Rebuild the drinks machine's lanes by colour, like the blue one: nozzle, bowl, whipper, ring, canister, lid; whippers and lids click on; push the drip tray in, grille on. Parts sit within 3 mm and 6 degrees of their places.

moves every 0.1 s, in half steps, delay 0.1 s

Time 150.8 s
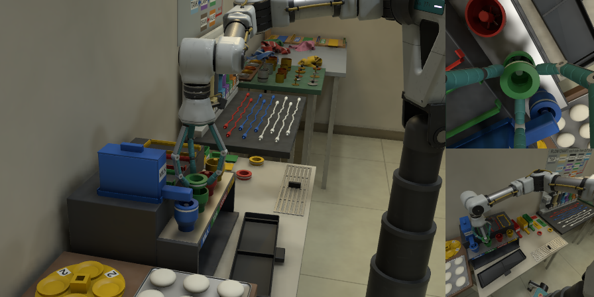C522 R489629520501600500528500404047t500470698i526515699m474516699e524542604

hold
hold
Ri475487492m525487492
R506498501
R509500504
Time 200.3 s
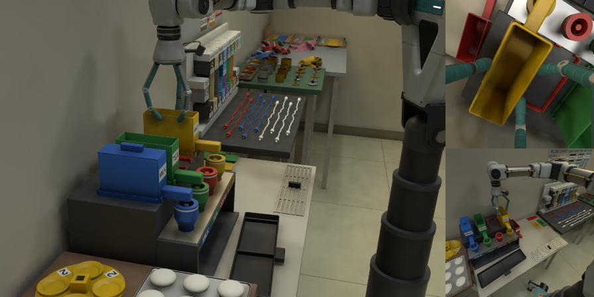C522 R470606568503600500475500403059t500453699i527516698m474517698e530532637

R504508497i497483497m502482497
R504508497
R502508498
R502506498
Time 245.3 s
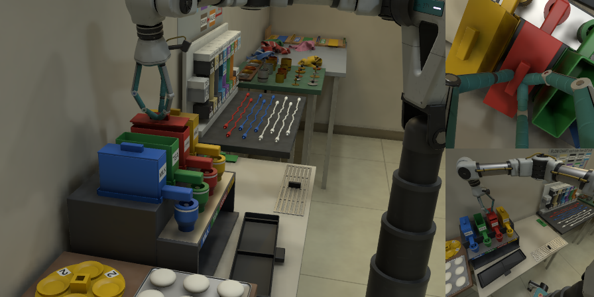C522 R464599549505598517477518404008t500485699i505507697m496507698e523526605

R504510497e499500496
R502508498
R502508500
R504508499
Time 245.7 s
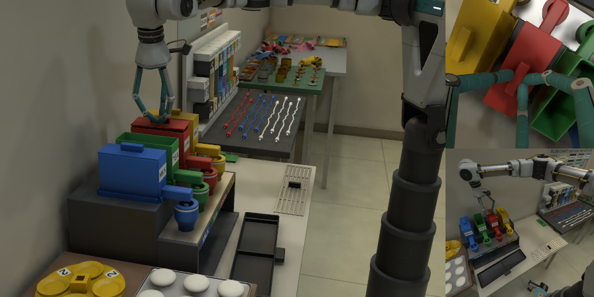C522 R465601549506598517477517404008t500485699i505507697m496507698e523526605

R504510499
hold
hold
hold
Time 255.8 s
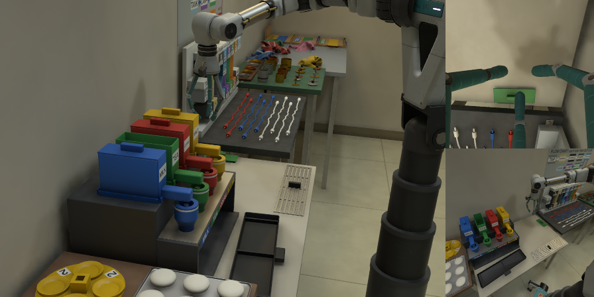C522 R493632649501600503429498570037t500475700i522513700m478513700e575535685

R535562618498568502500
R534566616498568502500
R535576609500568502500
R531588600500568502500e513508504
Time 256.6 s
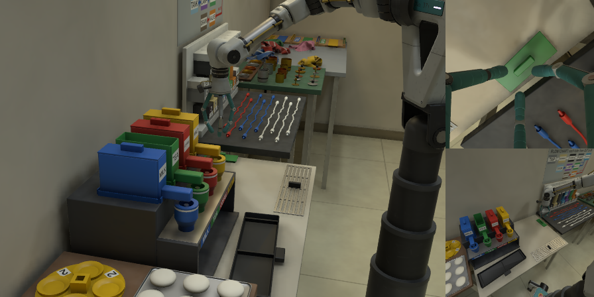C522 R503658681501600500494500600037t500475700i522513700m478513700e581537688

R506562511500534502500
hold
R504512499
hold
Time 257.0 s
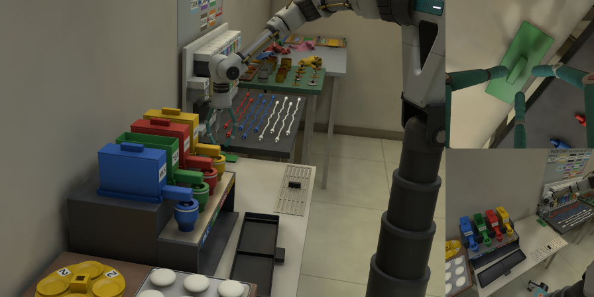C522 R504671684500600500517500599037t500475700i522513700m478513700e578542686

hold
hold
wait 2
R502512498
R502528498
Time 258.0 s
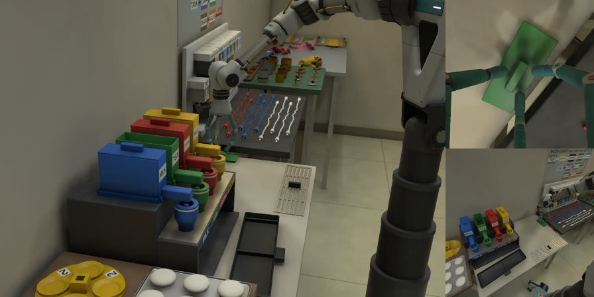C522 R503677684500600500518500598037t500475700i522513700m478513700e575545684

hold
hold
hold
Rt500503500i497498500m503498500
Rt500509500i493496500m508495500
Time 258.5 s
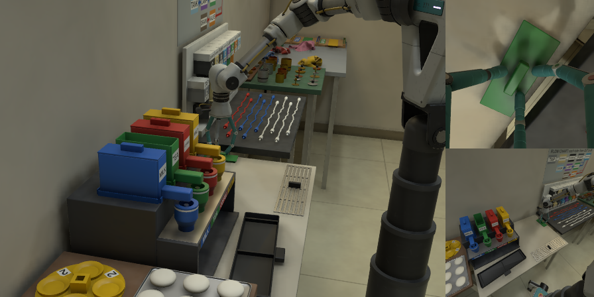C522 R503679684500600500518500598037t500475700i522513700m478513700e574545683

Rt500512500i489494500m511493500
Rt500512500i489494500m510494500
Rt500504499i495497498m505497498
Rt500509496i490493495m511492494
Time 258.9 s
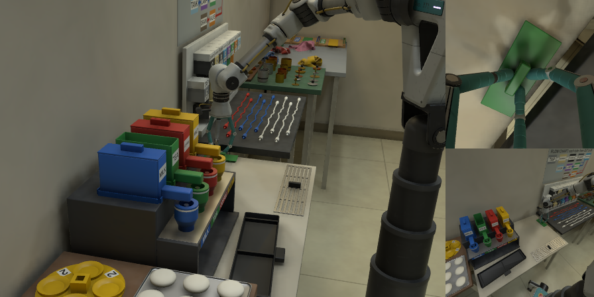C522 R503679684500600500518500598018t500484700i513508700m487508701e574545683

Rt500515493i484488491m518488490
Rt500516493
Rt500517494i485488493m515488493
Rt500517494m511488495
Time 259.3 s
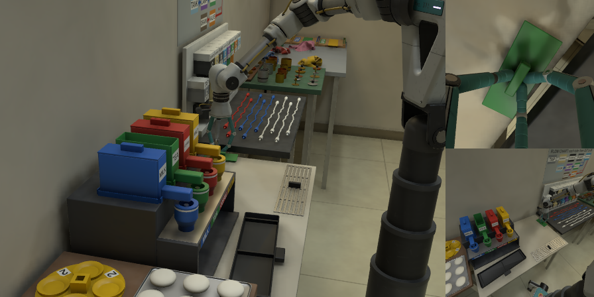C522 R503679684500600500518500598009t500485699i507507697m495507697e574545683

Rt500516495m510487495
Ri488488495
hold
Ri487489494m514489494
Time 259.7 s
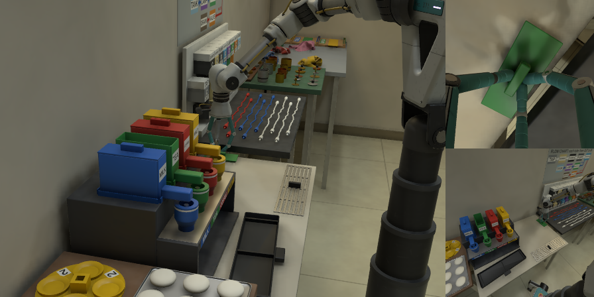C522 R503679684500600500518500598009t500485699i506507697m495507697e574545683

hold
R502482498
R502458498
R502424498
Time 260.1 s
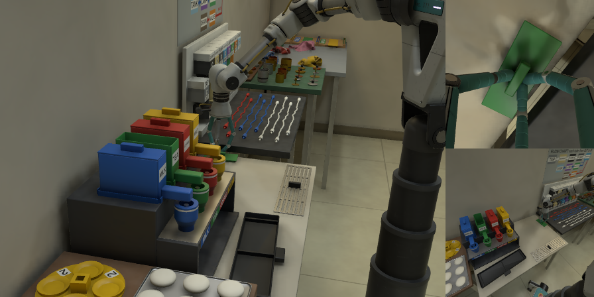C522 R503678684500600500518500598008t500485699i506507697m496507697e575544684

R503392493
R499368486
R497360472498502500500t500517494i487489493m512488493
R491362451
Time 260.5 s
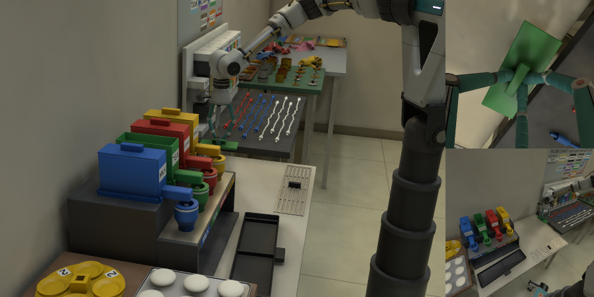C522 R503664683500600500518500598008t500485699i506507697m496507697e581539688

R484372430
R481388410
R475404393
R473418381498502498500e463492487
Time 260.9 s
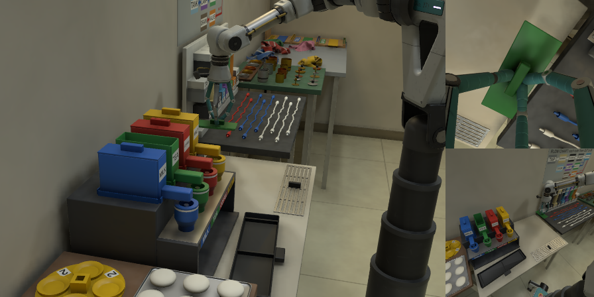C522 R501643674499600499519501598008t500485699i506507697m496507697e585534690

R470426373
R469432372
R469434370
R471434369500502500500
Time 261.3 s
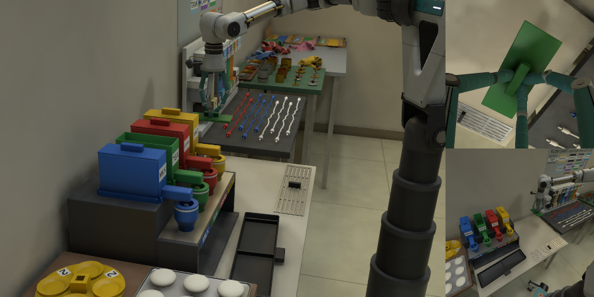C522 R495630654500600499519501598008t500485699i506507697m496507697e579533687

R471432369498502500500
R471434369
R471434369e427492451
R471434369e424486445
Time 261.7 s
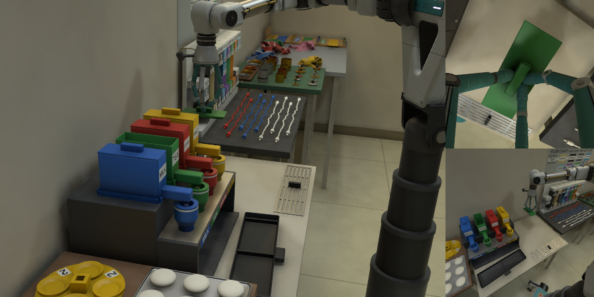C522 R490619632500600498520502598008t500485699i506507697m496507697e568533681

R471434369498502500500m512487493
R471434369
R469432370
R469432370
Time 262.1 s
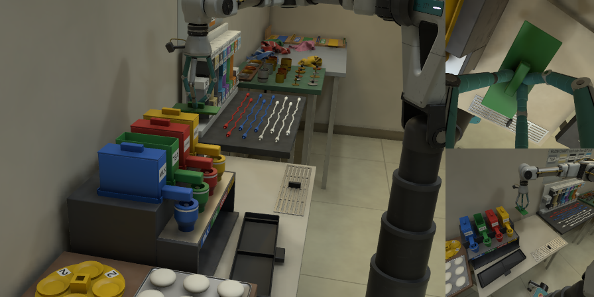C522 R484609611500600497521503598008t500485699i506507697m495507697e555531671

R471434369e430476420
R471434369498502500500
R471434371
R471432371
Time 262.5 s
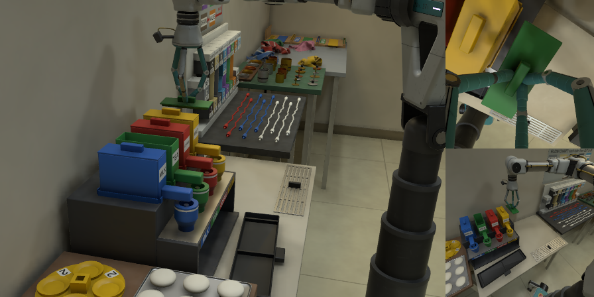C522 R478599589500600497521503598008t500485699i506507697m495507697e542527658

R471434369
R471434369498502502500
R471434369e451468385
R471436369e459466382
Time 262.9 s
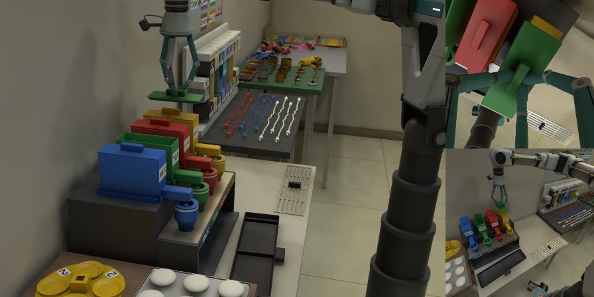C522 R473588568500600496522504597008t500485699i506507697m495507697e532523641

R470438367e466468376
R471462369m511486494e471478371
R471498373498502500500
R478544394
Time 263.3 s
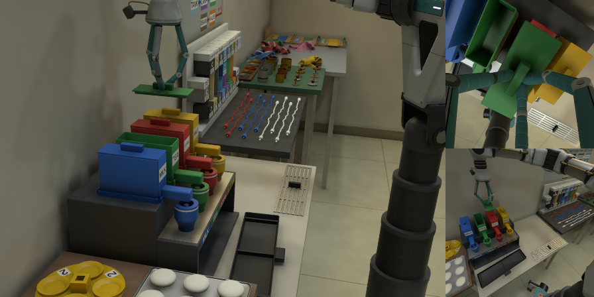C522 R467579546499600496523504597008t500485699i506506697m495506697e526517620

R486586425m513489493
R492602461
R499596484
R501568496
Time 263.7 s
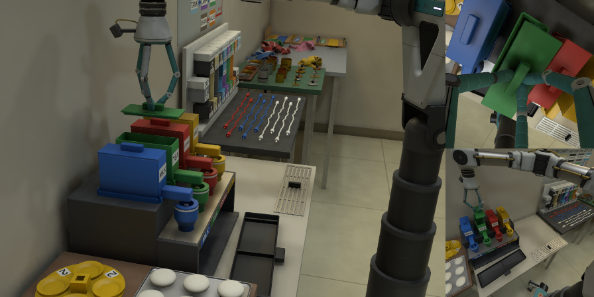C522 R463590532500600496524504597008t500485699i506507697m495507697e523523606

R504538497498500502500
hold
hold
hold
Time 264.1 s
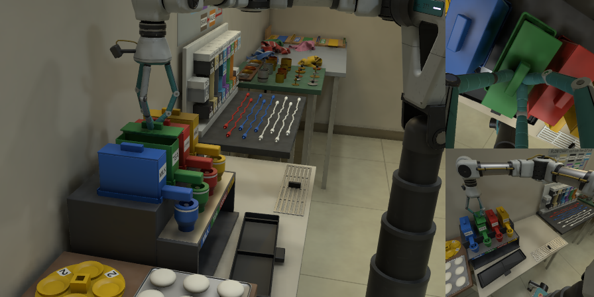C522 R463599531499600495524505597008t500485699i506507697m496507697e523528606

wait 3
R504498499
hold
hold
R502498498
R497498494503502504500
R494500491
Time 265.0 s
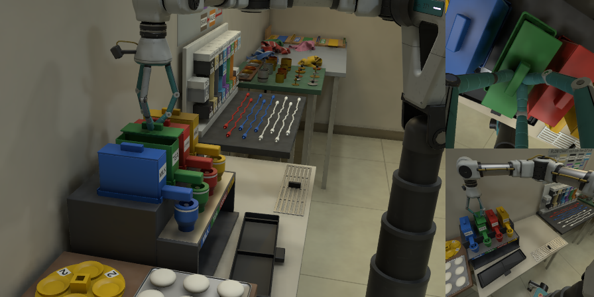C522 R463599532499600495524505597008t500485699i506507697m496507697e523528606

R492500489505502505500e501492482
R492500489505500507500
R492500491
R497502494
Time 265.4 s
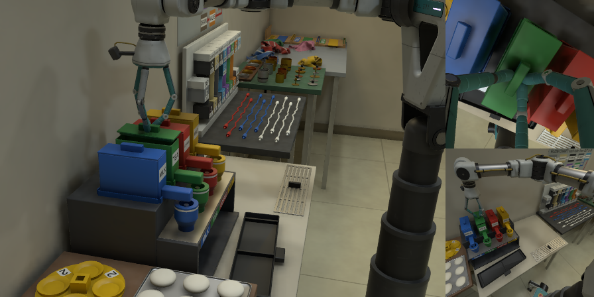C522 R461600530496600497525504597008t500485699i506507697m496507697e523527604

R500506498500500502500
R502508500
R504510499
R504510497
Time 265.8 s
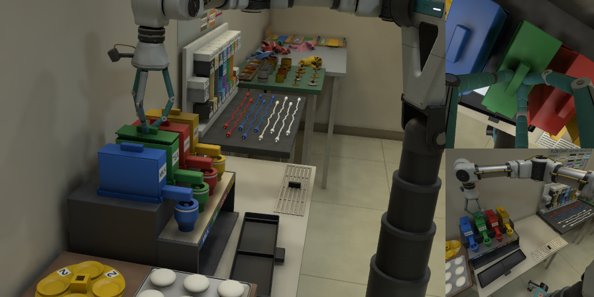C522 R460601530495600498525503597008t500485699i506507697m496507697e523527603

R504510497
R504510497
hold
R504504499m512488493
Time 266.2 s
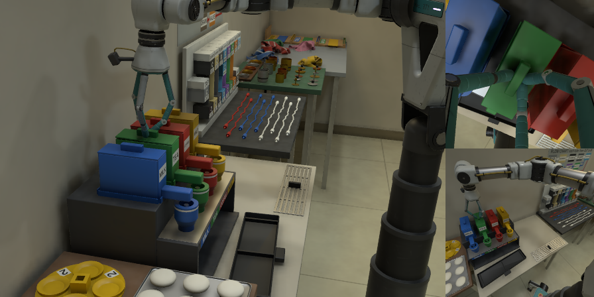C522 R460603530495600498525504597008t500485699i506507697m496507697e523529603

hold
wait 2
R504508499
R504516499
R504524499
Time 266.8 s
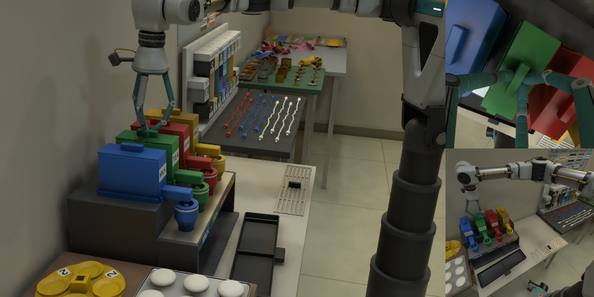C522 R460603530495600497525504597008t500485699i506507697m496507697e523529603

R504534499
R502538500t500516495i486489493m511487494
R504538499i487489494m512488494
R504538499
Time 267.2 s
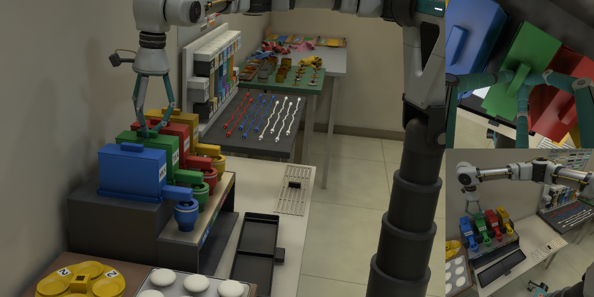C522 R460604530493600496525505597008t500486698i506507697m496508696e523530603

R504534499
R504518499
R504500501
R504496501
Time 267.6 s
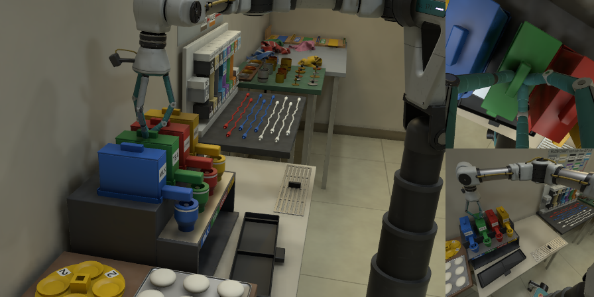C522 R460604530494600496525505597008t500486698i506508697m496508696e523530603

hold
hold
hold
Rt500508497i494495497m506494497
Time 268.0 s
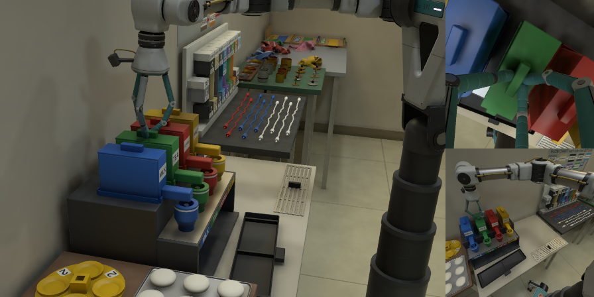C522 R460604530495600497525504597008t500485698i506507697m496507696e523530603

R504498499t500501500i500501500m500501500
Rt500499500i501501500m499501500
Rt500499500i501501500m499501500
Rt500498500i502500500m498500500
Rt500498500i502501500m497501500
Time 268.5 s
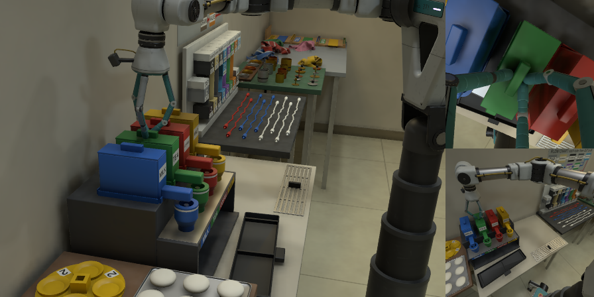C522 R460603530495600498525504597012t500483699i507508697m495509697e523530603

Rt500492500i510504501m489504501
Rt500490501i511504502m488504502
Rt500490501i509503502m489503502
Rt500498501i506501502m490502503
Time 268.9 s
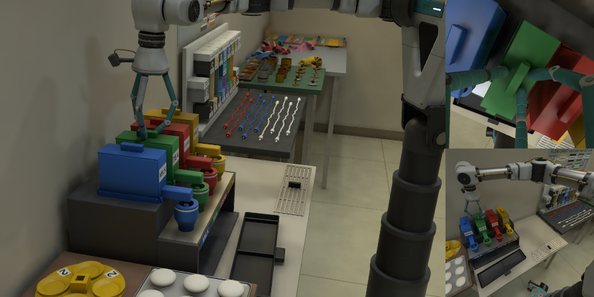C522 R460603530495600498525504597030t500474699i517512698m486511697e523530603

R504486497500496500500t500503500i505501501m491502503
R504464497500490500500i505500501m491502503
R511432504502476500500i502500500m493502502e502464508
R524402518502458502500i499500500m501500500
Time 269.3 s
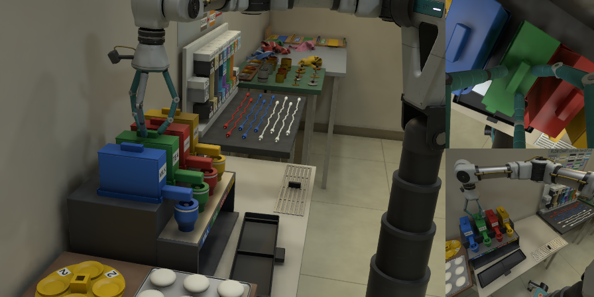C522 R460600530495600497521504598039t500475699i522512700m476513701e523529603

R546406538504442501500m503499499
R571440564504434501500
R590486578504430499500m502499499e518494617
R598524587504430499500
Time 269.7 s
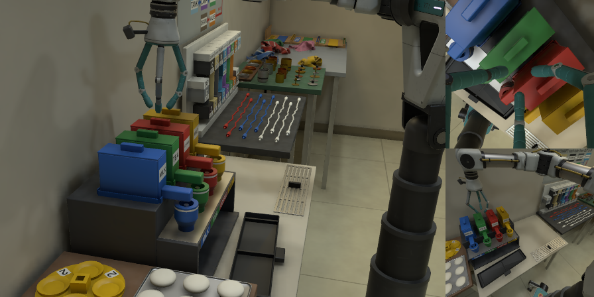C522 R470588539494600498484501599036t500475699i521512700m478512700e525522617

R600548587504428499500
R600560587504428499500
R600564585504428497500
R599564583504428497500
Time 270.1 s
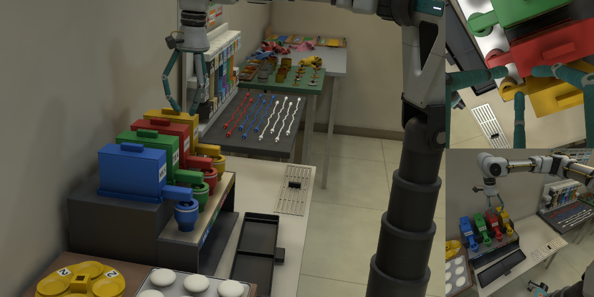C522 R484595552495600498450499587036t500475699i521512700m479512699e529525633

R599566583504428497500e550526598
R599566583504428499500
R600566585504430499500
R600564585504430499500
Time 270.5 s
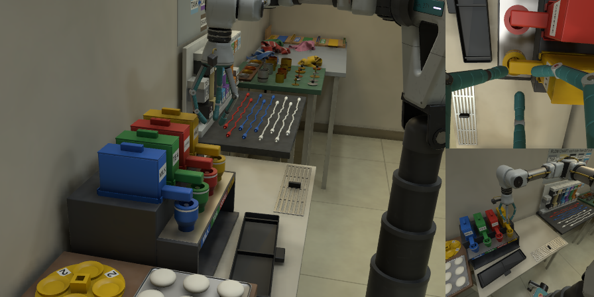C522 R502608568496600498416498555036t500475699i521512700m479512699e539531654

R600564585504428499500
R597564583504428499500
R594568586504426497500
R588570587504424497500
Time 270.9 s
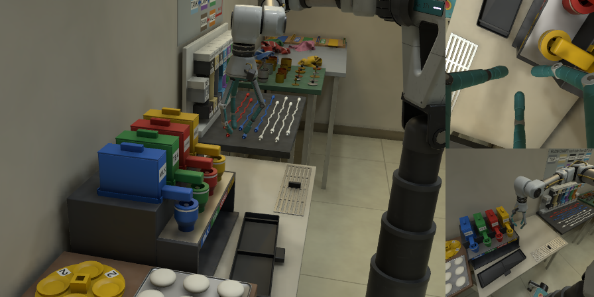C522 R516618580496600499402497522036t500475699i521512700m479512699e548534665

R573572594502420498500e592510578
R556576599502416500500e593504572
R545578605502416500500
R542576610504416499500
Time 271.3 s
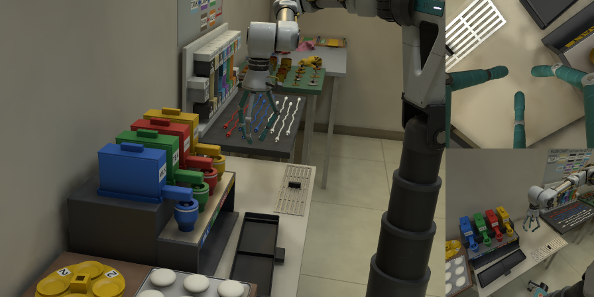C522 R528631596498600499403498476036t500475699i521512700m479512699e563537677

R546574613504420499500
R553570614502424500500
R563572606502428500500
R573578594502432500500
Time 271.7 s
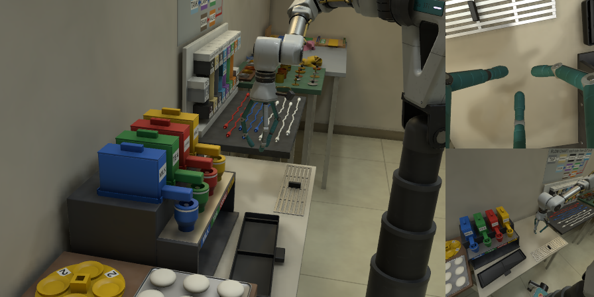C522 R535643615499600499423499436036t500475699i521512700m479512699e579537687

R581586574502436500500
R589592552502438500500
R597594528502442500500
R602590503500448500500
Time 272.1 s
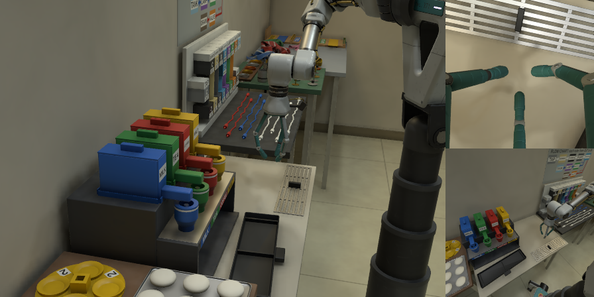C522 R549658627500600500452499412036t500475699i521512700m479512699e591536691

R597576485500458500500
R583560476500468500500
R559540476500480500500
R534520485
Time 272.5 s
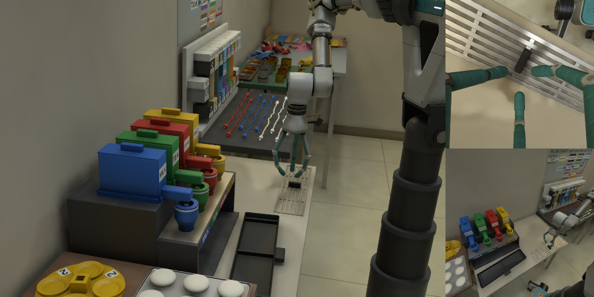C522 R564671625500600500474500404036t500475699i521512700m479512699e590540691

R515506493500496500500
R506500497
hold
hold
hold
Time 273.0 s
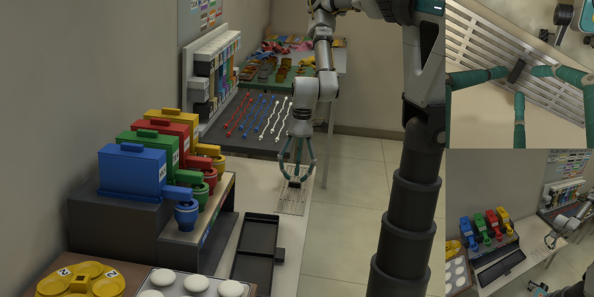C522 R566673624500600500477500403036t500475699i521512700m479512699e589542690

hold
R500498500
hold
hold
R500498498
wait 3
R502510498
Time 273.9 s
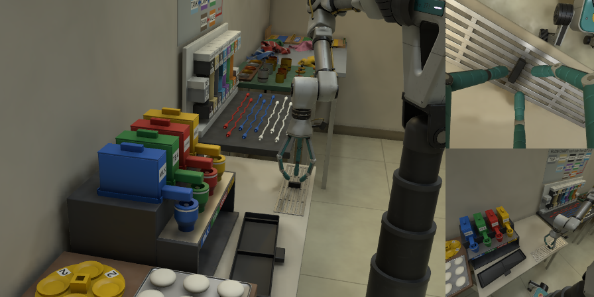C522 R566673624500600500477500403036t500475699i521512700m479512699e589542690

R502520498
R504530497
R504532497
R504528497
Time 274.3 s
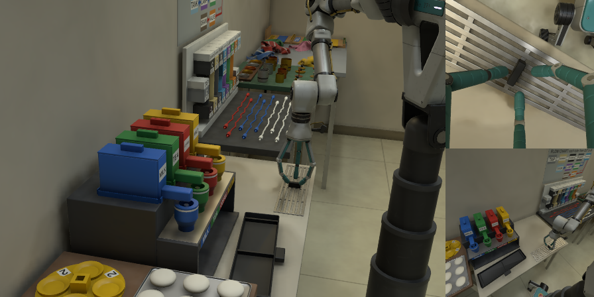C522 R566676624500600500477500403036t500475699i521512700m479512699e587543689

R502522498
R502514498
hold
hold
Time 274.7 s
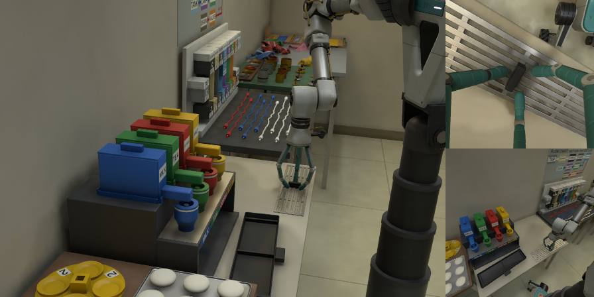C522 R566680624500600500477500403036t500475699i521512700m479512699e585546688

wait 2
Rt500505500i495497500m505498500
Rt500511500i490494500m510495500
Rt500511500i489494500m510494500
Ri499499499m505497500
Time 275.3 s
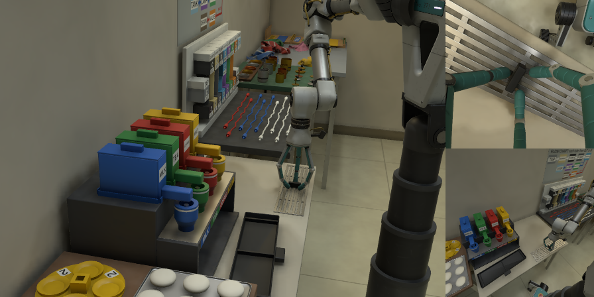C522 R566680624500600500477500403025t500481699i516510700m483510699e585546688

Rt500501499i498498498m502499499
Rt500505497i493495496m507496496
Rt500509496i487492495m511493494
Rt500509496
